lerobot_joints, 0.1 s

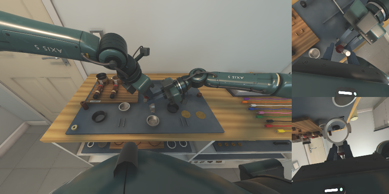R joints 91 60 -103 116 -33 36 108, 402 -69 152, -1 90 -43, -100 -1 0, 20. L joints 120 20 -107 114 -83 50 36, 402 -58 191, 25 -42 -87, -85 -53 0, 39. Torso joints 384. Base. Camera 111 -12 456, 71 -10 -70, -14 -99 0
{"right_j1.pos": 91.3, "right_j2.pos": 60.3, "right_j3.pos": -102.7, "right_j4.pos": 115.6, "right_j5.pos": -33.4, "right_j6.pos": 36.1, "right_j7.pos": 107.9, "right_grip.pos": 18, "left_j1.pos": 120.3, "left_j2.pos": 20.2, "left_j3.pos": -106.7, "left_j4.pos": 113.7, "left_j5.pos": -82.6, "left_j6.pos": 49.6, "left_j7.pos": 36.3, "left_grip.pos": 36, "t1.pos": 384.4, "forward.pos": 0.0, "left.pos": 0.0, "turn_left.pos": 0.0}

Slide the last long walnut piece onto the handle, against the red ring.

{"right_j1.pos": 91.2, "right_j2.pos": 60.3, "right_j3.pos": -102.7, "right_j4.pos": 115.7, "right_j5.pos": -33.4, "right_j6.pos": 36.0, "right_j7.pos": 107.9, "right_grip.pos": 0, "left_j1.pos": 122.4, "left_j2.pos": 24.3, "left_j3.pos": -107.9, "left_j4.pos": 118.7, "left_j5.pos": -82.7, "left_j6.pos": 48.9, "left_j7.pos": 36.8, "left_grip.pos": 36, "t1.pos": 385.1, "forward.pos": 0.1, "left.pos": 0.0, "turn_left.pos": 0.0}
